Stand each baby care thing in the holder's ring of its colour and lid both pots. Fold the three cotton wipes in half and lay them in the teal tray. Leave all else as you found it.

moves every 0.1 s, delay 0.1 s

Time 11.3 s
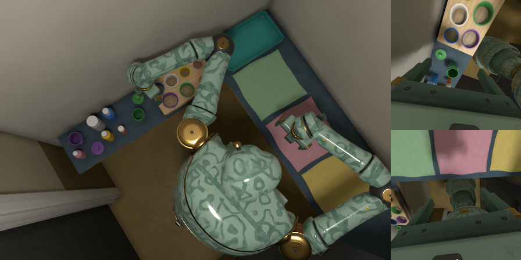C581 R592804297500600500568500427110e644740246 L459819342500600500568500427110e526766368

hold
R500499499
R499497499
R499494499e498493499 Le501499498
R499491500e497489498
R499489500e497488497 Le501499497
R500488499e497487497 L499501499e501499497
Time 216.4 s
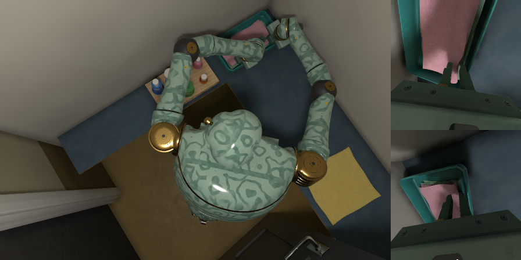C581 R590853414487597520553524419022e623792335 L555853390487597521552524418022e496770367

R502477495500500499504 L502477495499500499505
R503477494499500499500 L503476495
R503478495498500499503 L503478495498500499500
R503480496 L503480495
R502483496 L502483496499500499503
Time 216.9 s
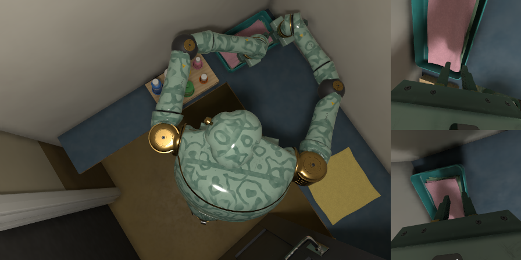C581 R592842412489598519553522418029e627786335 L556842388488598519553522418027e495764366

R501488497499500500500 L501489497
R501493498 L501492499499500500500
R500497499 L500496499
L500499499
hold
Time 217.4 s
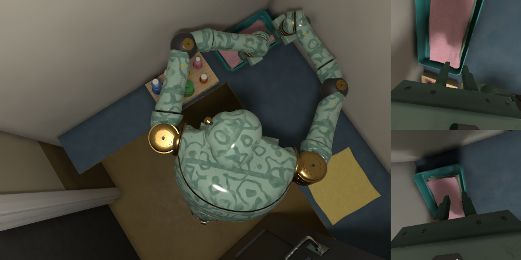C581 R592838411489598518553521418029e629783335 L557837387489598517553521418030e494761366

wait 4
R499499500
hold
hold
hold
R502500495500501499503 L500499498
R505501489499503499505 L500500495
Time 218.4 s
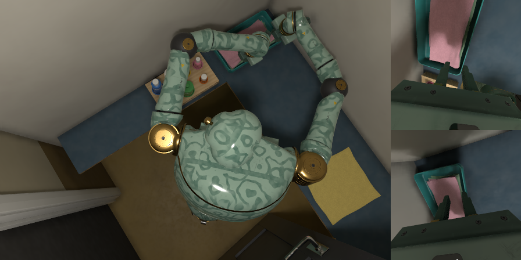C581 R592838411489598518553521418029e629783335 L557837387489598517553521418030e495761366

R511502481498505499500 L500500492499500499500
R515502473497507499504 L501500489498500499503
R520503465496510499500 L501500485498500499500
R524504458496512499505 L501501483498499498500
R525505455495513499500 L501501482498499498500
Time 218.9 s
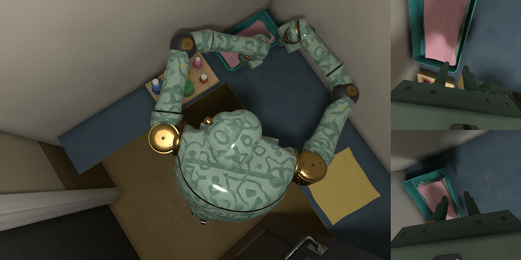C581 R600839397493599515542516411043e644783326 L557838381490598515553518417033e493760366

R525505455495513499504 L501501481497500499503
R525505456495513499500e528504471 L500501482497500499500
R525505455495513499506e526504470 L500501482497500498500
R525505454495514499500e525503467 L501501482
R524505455496515499505 L501502483498500499503
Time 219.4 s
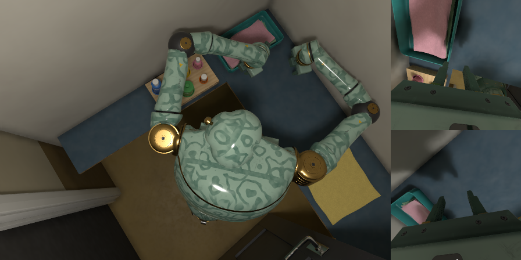C581 R614842373498600508519509402053e660785309 L557839372494599510554512417036e492760366

R524505456496516499500 L501503484497500498500
R524505457497516500506 L500504484
R522505459498517501500 L500503488498500499500
R522506459498517501506 L500502492
R522506460498517500500 L500501495
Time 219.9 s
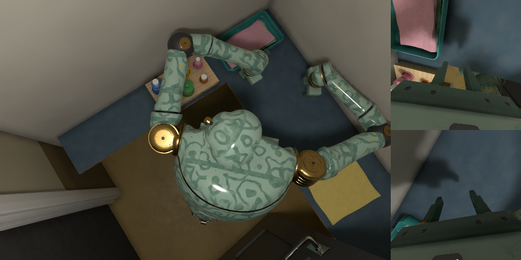C581 R627845350500600505488504401070e671785288 L558840364496600507554508416039e492760366

R521505460498517500506 L500501496
R521505461498516500500 L500501495499500499500
R521506460498517500506 L500501494499500499503
R520506460498517501500 L500502491499500499500
R521506458499516501505 L500504488498500499500
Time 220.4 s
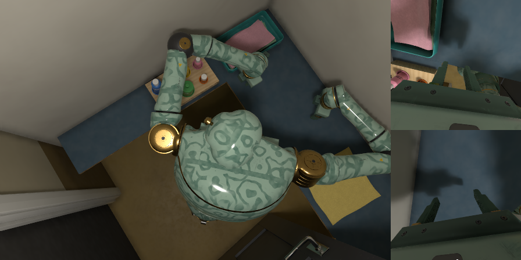C581 R638848328501600502457502410082e675779264 L558841362497600505554506416042e492761366

R519506456499516500500 L500504486498500499500
R517506454499516500504 L500504487498500499500
R516506454499515500500 L500504489
R515506453499514500504e487476457 L500504491499500499500
R513507453500513500500e484476458 L500503494
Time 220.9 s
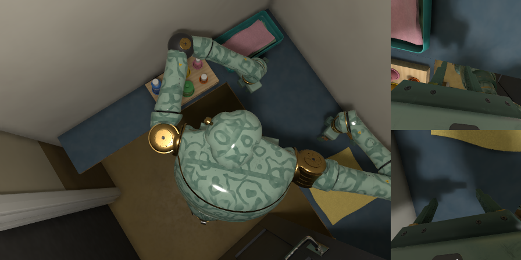C581 R649852304501600500433501426095e671766240 L558844355499600502554503416042e492763367

R511507453500513500504e481477461 L500501496499500500503
R511507452499513500500e479479464 L500501495
R511508454499513500500 L500503493499500499500
R508510461500510500500 L500504491
R504512469500507500500 L500505490
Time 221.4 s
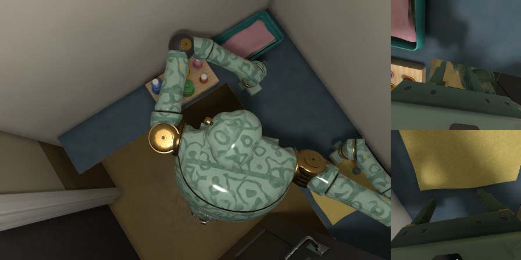C581 R655856279501600500417501445099e660756221 L558845352500600501555501416045e493764367

R501510480500504500500
R500507487500503500500
R500503494 L500499500
hold
R499500500
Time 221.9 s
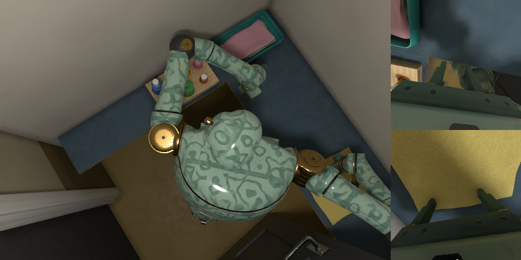C581 R656860270501600500414501450099e658754219 L558846350500600501555501416045e493764367

L500500500
hold
hold
R500500500
R501500500 L499500500
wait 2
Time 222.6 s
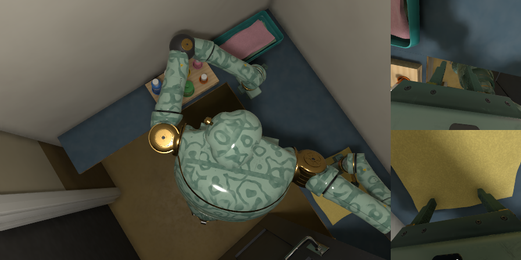C581 R656861270501600500414501450099e659755219 L558846350500600501555501416045e493764367

L500500500
hold
R500501500
R499504500499500501500
R499505501
R500503500
R500501500
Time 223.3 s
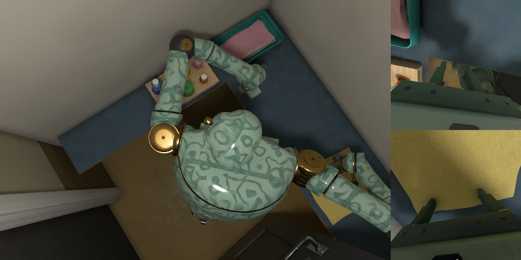C581 R656862271500600499414499450099e660756221 L558847350500600501555501416045e493764367

R500501500
R500502500
hold
R499501500
R499502500
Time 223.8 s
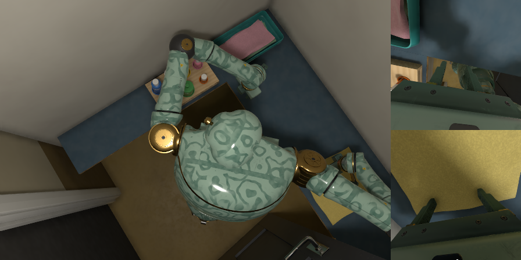C581 R656863271500600499414500450099e660756221 L558847350500600501555501416045e493764367

hold
hold
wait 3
R499501501
R498501504
R497501507
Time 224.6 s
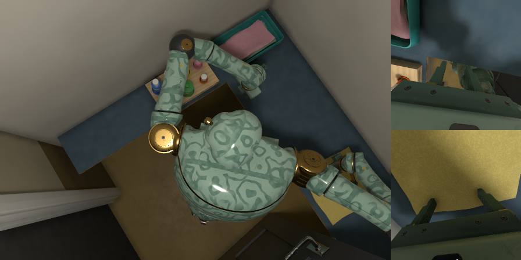C581 R655863271500600499413500450099e661756221 L558847350500600501555501416045e493764367

R496501510
R495501513
R494501516501499501500
R493501517
R492501520
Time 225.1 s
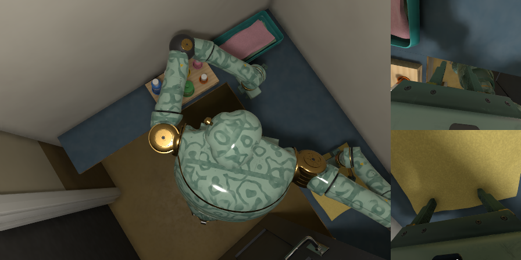C581 R653863278500600500413500450099e664760225 L558847350500600501555501416045e493764367

R491502523
R490501524
R489501526501498501500
R488501526
R487501526
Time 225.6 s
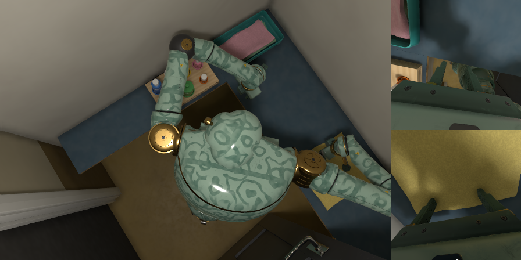C581 R648863290500600500414500449099e670766235 L558847350500600501555501416045e493764367

R486501525
R485501525
R485501524
R485501524
R485501524
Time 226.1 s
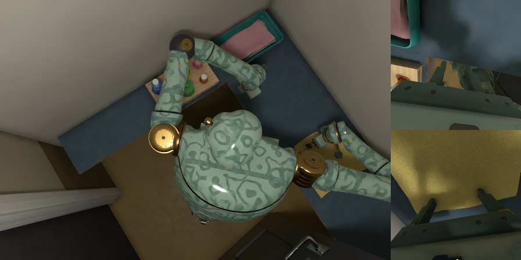C581 R641863303500600500414500449099e674774248 L558847350500600501555501416045e493764367

R484501524500498501500
R484501524
R484501524
R484501523
R484501523
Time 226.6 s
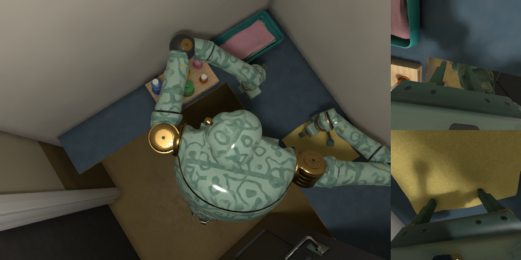C581 R633863315500600500414500448099e675781263 L558847350500600501555501416045e493764367

R484501524
R484501524
R484501523
R484501523501499500500
R483501523
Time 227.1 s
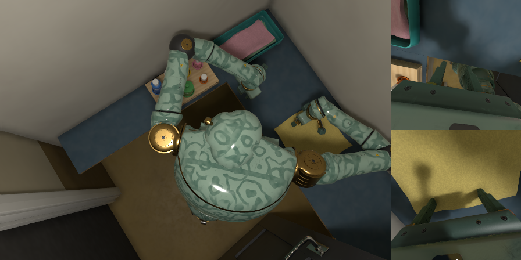C581 R625863327500600500415500448099e673787277 L558847350500600501555501416045e493764367

R483501523
R483501523500499501500
R483501523
R483501523
R483501522
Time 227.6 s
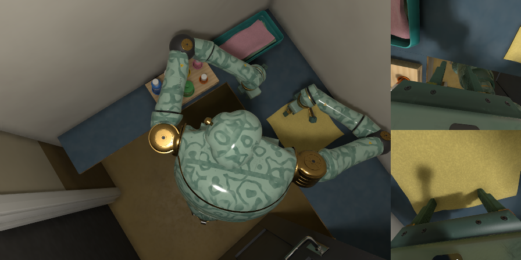C581 R617863338500600499415500447099e668791291 L558847350500600501555501416045e493764367

R483501523
R483501523
R483501523
R483501522501499501500
R483501522
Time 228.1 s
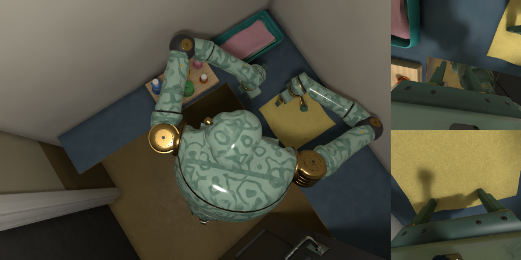C581 R608863350500600500415500447099e661794304 L558847350500600501555501416045e493764367

R483501522
R483501522
R482501523
R482501523
R483501523
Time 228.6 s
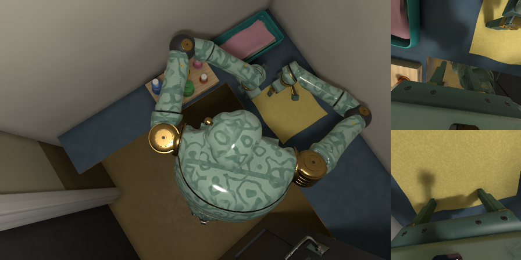C581 R599863362500600500415500447099e652795315 L558847350500600501555501416045e493764367

R483501523
R483501522
R483501522
R483501522501499500500
R485501520
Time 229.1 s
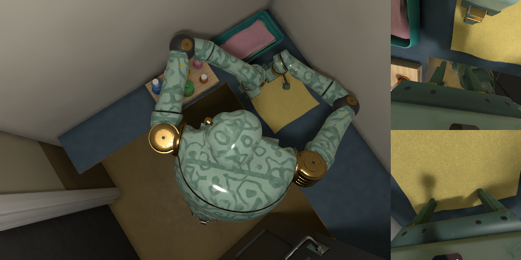C581 R591863373500600500415500447099e642796324 L558847350500600501555501416045e493764367

R486501518500499501500
R488501516
R489502513
R491502511
R492502509501499501500
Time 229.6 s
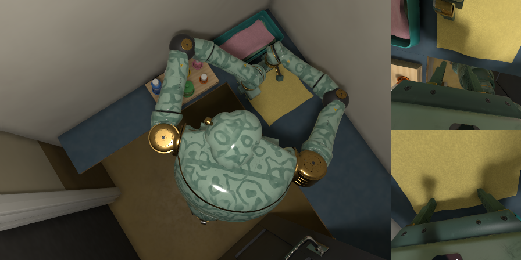C581 R585863381500600499416500446099e634796329 L558847350500600501555501416045e493764367

R494502507
R495501505
hold
R498502502
hold
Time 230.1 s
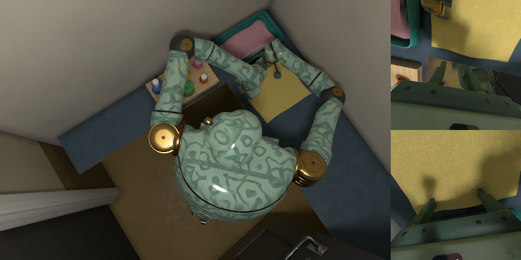C581 R584863383500600500416500446099e632796331 L558847350500600501555501416045e493764367

hold
R499497501
R499491500500499500497
R502486499500496500500 L502500500
R505484498500492500495 L504500499499500500500
R509489498500488500500 L505501499
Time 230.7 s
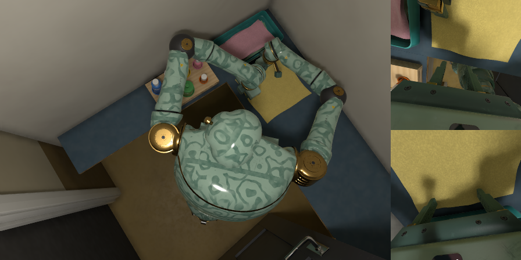C581 R584859383500600500418500442092e633792331 L559847350500600500555500416045e494765367

R511494498500485500496 L505502500
R511497497500483500500 L504502500
R512497497500483500495 L504501499
R511497498500483500500 L504501499
R511498497500483500495 L504501500
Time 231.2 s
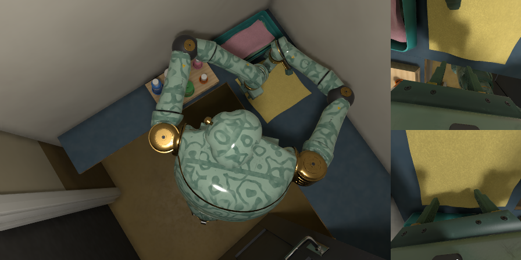C581 R590856382500600500438500421083e638789329 L561848350500600500555500416045e496766366

R511498497500483500500 L503502500
R511497497500484500496 L504502500
R512497498500483500500 L506502500
R511499497500483500495 L508503500
R511499497500484500500 L508504500
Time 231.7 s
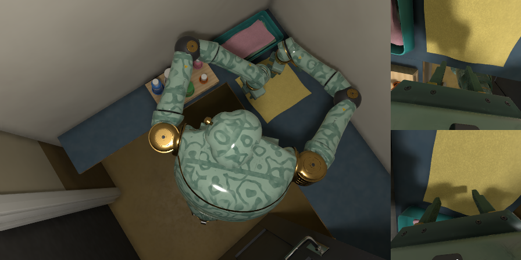C581 R596855381499600500467500406069e643786326 L564849350500600500555500416045e499767366

R510499497500484500496 L508505500
R510500497500483500500 L508506499
R510502496500483500495 L508506499
R510503496500483500500 L508506500
R509503496500484500496 L508506500501499499500
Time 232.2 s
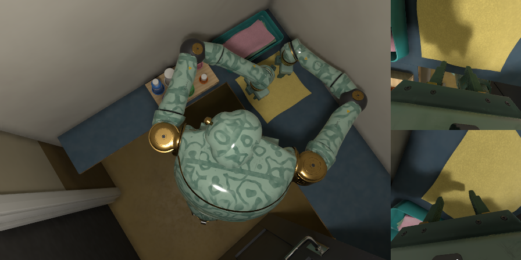C581 R602856379499600500498500400060e647784324 L569852350500600499555500416045e503770365

R509503496500483500500 L507507500
R509503496500483499496 L507507500
R509503496500483499500 L507506500500500500500
R509504496500484500495 L506506500
R509504496500484500500 L506507499
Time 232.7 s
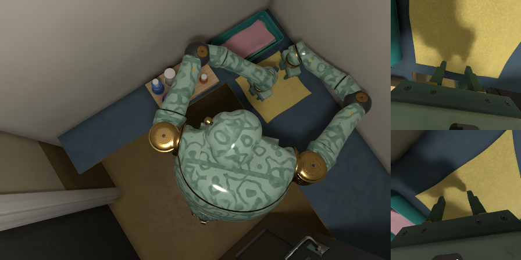C581 R607858377500600500530500405047e649783322 L573856351500600500555500417045e507774363

R508504496500484500497 L506506500
R507503497500486500500 L506505500
R506502497500488500500 L505504500
R504501498500492500500 L503503499
R503501498500495500500
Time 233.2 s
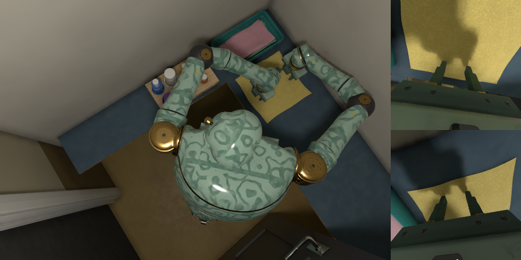C581 R611860376500600500554500416044e651782320 L576859351500600500555500417045e510776362

L500500500500499500500
L500500500
L500500500500500500500
hold
hold
hold
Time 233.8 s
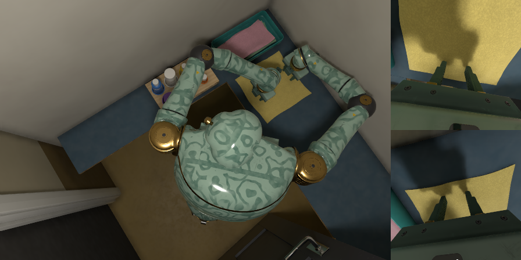C581 R612860375500600500556500417044e652782320 L576859351500600500556500417045e510776362

hold
R499499499
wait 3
R500501499 L499501499
R499504498 L498504497
R498506497 L498507496
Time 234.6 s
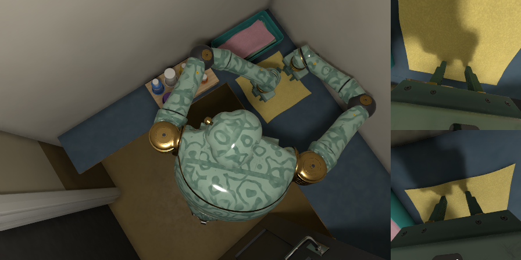C581 R611861375500600500556500417044e652783320 L576860350500600500556500417045e510777362

R497506496 L498507496
R498505497 L498506497
R499504499 L499504499
R500503500500501500497 L500503500500500500497
R500503499
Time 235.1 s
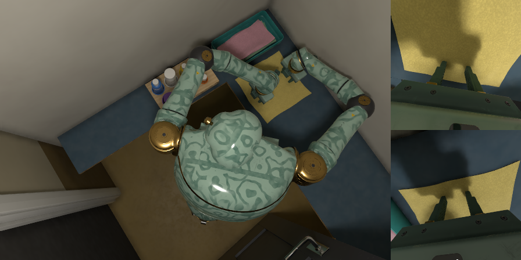C581 R611863374500600500556500417042e651784319 L575863349500600500556500417042e510779362

R500503500500500500500 L499503500
hold
L499502500
R500502499
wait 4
R499502500500500500490 L499502500500500501490
R499503500500500500490 L499502500500500501490
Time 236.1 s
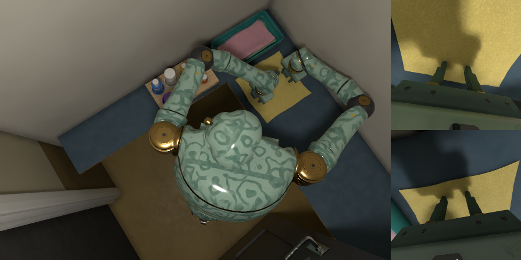C581 R611863374500600500556500417037e651784320 L575863349500600500556500417040e510779362

L499502500500500500490
R500502499
R500502499500500500494 L499502501500500500497
hold
hold
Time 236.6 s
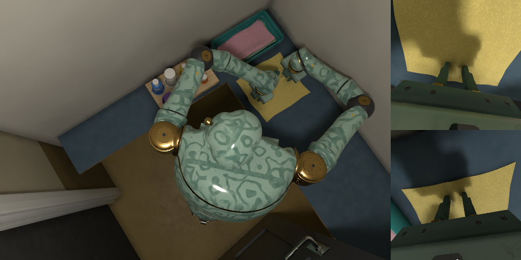C581 R611863374500600501556500417028e651784319 L575863349501600500556499417029e509779362

R500503500
R500503500500500500494 L500502500500500501493
R500502500
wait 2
R500503500500500500494 L499503500500500500495
L499502500
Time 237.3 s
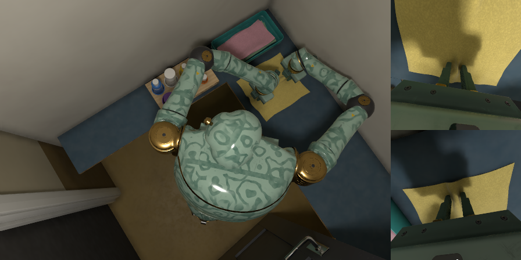C581 R610863374500600501556500417018e651784320 L575863349500600500556500417019e510779362

hold
R500502500
R500502500500500501494 L500502500500500500493
hold
hold
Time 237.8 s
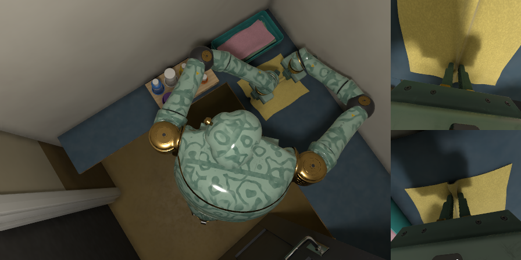C581 R610863374500600501556501417013e652784319 L575863349501600500556499417013e510779362

R500503500
R500503500500501500493 L499503501500500501494
R500503500500501500493 L499502501500500501494
R500503500500500500495
R500502500500500500495
hold
R500503500 L499503500500500500490
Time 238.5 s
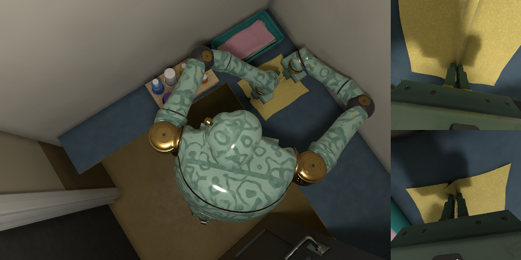C581 R610863374500600501556501417008e652784319 L575863349500600500556500417006e510779362

hold
L499502500
hold
hold
R500502500
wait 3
R500501500 L499501500
R500498500 L499498500
R500494500 L499494500
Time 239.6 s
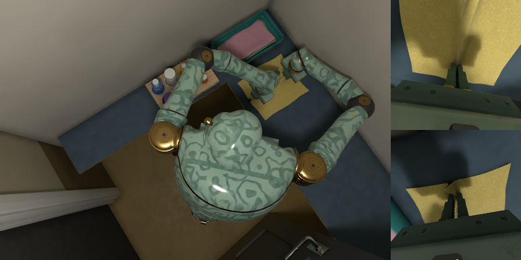C581 R610863374500600501556501417008e652784319 L575863349500600500556500417004e510778362

R500489500 L499490500
R500484499 L500485499
R500481499 L500481499
R500479500 L500479499
R500477500499500499500 L500476500
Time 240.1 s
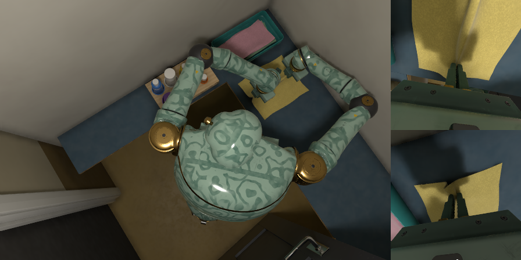C581 R610857374500600501556501417008e653780319 L575856349500600500556500417004e509774362

R500475499 L500476500
R500475499 L500475499
R500475500 L500475499
R500476500 L500476499
R500475500 L500475500
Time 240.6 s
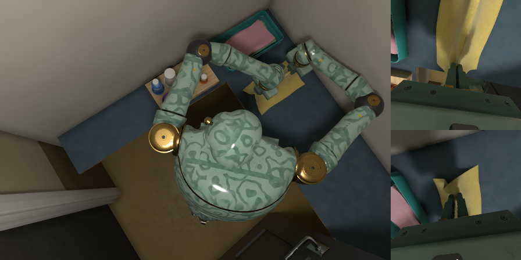C581 R611842374500600500556500417008e654772318 L575842349500600500556500417004e507763363

R500475499 L500476500501500500500
R500475499 L500476499
R499476500 L499476499
R499478500 L499478500
R500480500 L500480500
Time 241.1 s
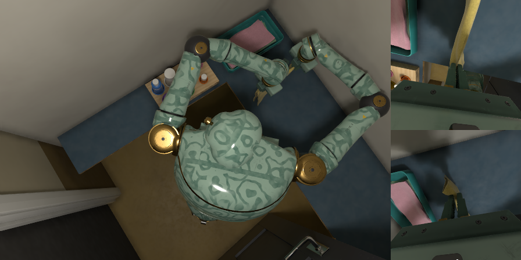C581 R610829374500600500556500417008e654765317 L575829349500600501556501417004e506754362

R500484500 L500484499
R500487499 L500487499
R500491500 L500491499
R500494500 L500494500
L500497500
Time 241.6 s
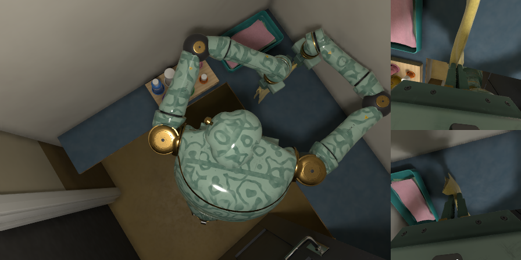C581 R610822374500600500556500417008e654761317 L575822349500600501556501417004e505751361

hold
hold
hold
hold
hold
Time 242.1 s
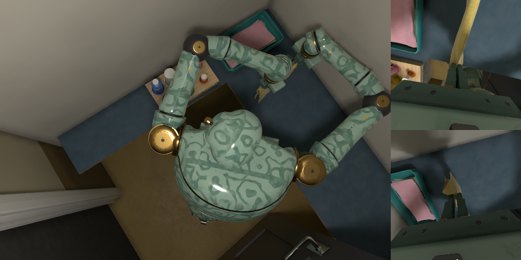C581 R610821374500600500556500417008e654761317 L575821349500600501556501417004e505750361

hold
hold
hold
hold
hold
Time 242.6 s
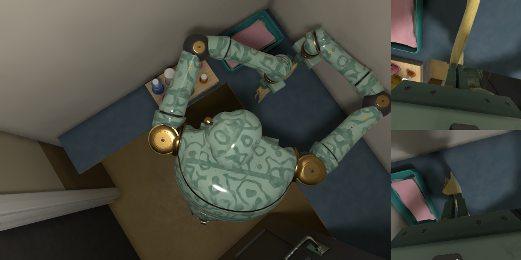C581 R610821374500600500556500417008e654761317 L575821349500600501556501417004e505750361

hold
hold
hold
hold
hold
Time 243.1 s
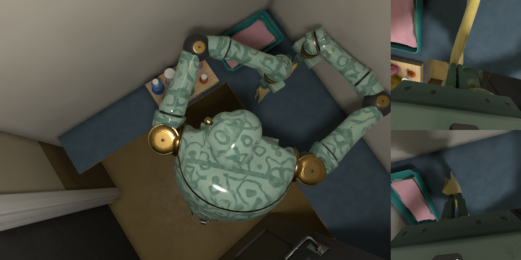C581 R610821374500600500556500417008e654761317 L575821349500600501556501417004e505750361

hold
hold
R499499501 L498499501
R498499503501499501500 L497498503501500501500
R496498506502499501500 L496498507
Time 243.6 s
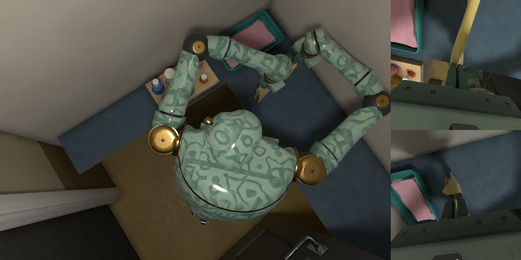C581 R610821375500600501556501417008e654761317 L575821350499600501556501417004e505750361

R495497508502500501500 L495497509502500502500
R492496512503500502500 L492496513503500503500
R490496516505500503500 L490496516505500503500
R488496520506500504500 L488496521506500504500
R487496523507500505500 L487496524506500504500
